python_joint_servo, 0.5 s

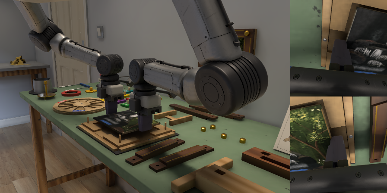R joints -4 31 -54 121 14 -93 83, 208 -134 48, 0 -1 -100, -41 -91 1, 0. L joints 47 25 -103 108 41 -77 69, 293 55 48, 1 1 -100, -41 -91 -1, 0. Torso joints 510. Base. Camera -458 -497 325, 85 47 -23, 48 -88 0
right.servo_j([-0.072, 0.550, -0.935, 2.118, 0.252, -1.629, 1.452])
right.gripper.move(0.000)
left.servo_j([0.814, 0.436, -1.798, 1.877, 0.717, -1.339, 1.209])
left.gripper.move(0.000)
torso.move(0.510)
base.move(0.000, 0.000, 0.000)

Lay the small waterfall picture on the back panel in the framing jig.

right.servo_j([-0.075, 0.543, -0.938, 2.095, 0.248, -1.597, 1.445])
left.servo_j([0.800, 0.430, -1.799, 1.858, 0.713, -1.318, 1.202])
